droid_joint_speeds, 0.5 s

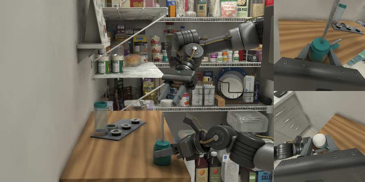R joints 71 24 -71 122 -65 -41 -62, 515 9 205, 50 58 -64, 76 -65 0, 45. L joints 3 9 -27 109 -15 -37 -165, 532 33 42, 75 -54 -37, -58 -81 0, 58. Torso joints 790. Camera 670 1042 415, -5 -98 -17, -100 5 0

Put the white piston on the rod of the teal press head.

[-0.10, -0.05, -0.01, -0.17, 0.16, -0.03, -0.25, 0.68, 0.00, 0.00, 0.00, 0.00, 0.00, 0.00, 0.00, 0.56, 0.000]
